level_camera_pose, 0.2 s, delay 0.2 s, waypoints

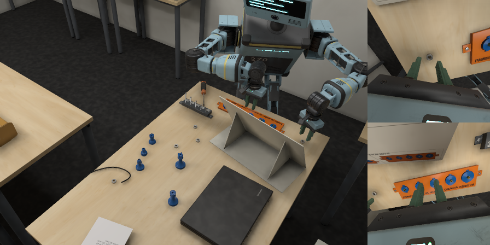R 335 1033 1211, 0 100 0, -81 0 59, 26. L 589 1103 1078, -1 100 0, -40 0 91, 38. Base. Camera 1898, 0 69 73, 100 0 0
R584758553500600500419500559026 L647776519499600500460500591038 B500500500

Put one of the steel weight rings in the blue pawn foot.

R584758553500600500419500559027 L647777519
